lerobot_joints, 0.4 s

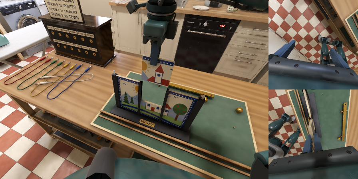R joints 112 37 -93 100 -71 98 8, 439 -145 1119, 0 -1 -100, 83 -56 0, 7. L joints 10 119 5 120 123 -89 28, 316 372 1135, 0 0 -100, 0 -100 0, 110. Torso joints 408. Base. Head -11 45. Camera 109 -16 1338, 69 -13 -71, -19 -98 0
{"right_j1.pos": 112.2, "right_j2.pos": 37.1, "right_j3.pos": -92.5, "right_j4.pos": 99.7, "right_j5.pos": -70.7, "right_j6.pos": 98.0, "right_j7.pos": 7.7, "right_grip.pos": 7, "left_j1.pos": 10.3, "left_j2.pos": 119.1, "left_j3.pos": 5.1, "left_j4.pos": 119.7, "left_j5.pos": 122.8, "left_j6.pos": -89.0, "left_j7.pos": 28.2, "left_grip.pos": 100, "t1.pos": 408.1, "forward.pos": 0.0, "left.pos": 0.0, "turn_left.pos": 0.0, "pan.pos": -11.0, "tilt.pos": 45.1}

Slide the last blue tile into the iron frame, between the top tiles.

{"right_j1.pos": 111.6, "right_j2.pos": 37.4, "right_j3.pos": -92.8, "right_j4.pos": 100.6, "right_j5.pos": -71.2, "right_j6.pos": 97.3, "right_j7.pos": 8.1, "right_grip.pos": 0, "left_j1.pos": 10.3, "left_j2.pos": 119.1, "left_j3.pos": 5.1, "left_j4.pos": 119.7, "left_j5.pos": 122.8, "left_j6.pos": -89.0, "left_j7.pos": 28.2, "left_grip.pos": 100, "t1.pos": 408.1, "forward.pos": 0.0, "left.pos": 0.0, "turn_left.pos": 0.0, "pan.pos": -10.9, "tilt.pos": 45.0}
